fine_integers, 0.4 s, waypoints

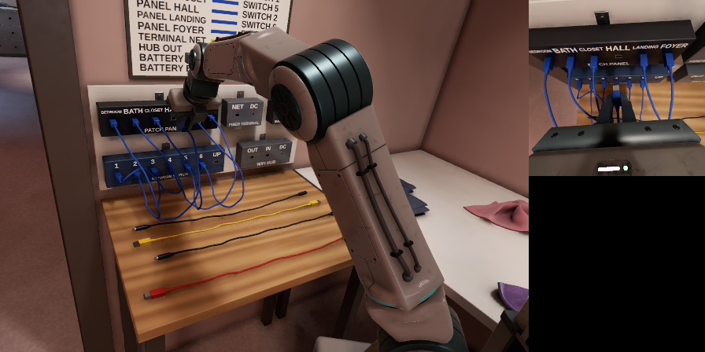R 535 -466 264, 37 -47 -80, -79 -62 0, 14. Base. Camera 303 333 555, 2 -89 -45, -99 -8 11
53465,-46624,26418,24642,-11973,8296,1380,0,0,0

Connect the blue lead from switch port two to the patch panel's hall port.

56069,-50559,25369,23227,-12214,9437,0,18,0,-1
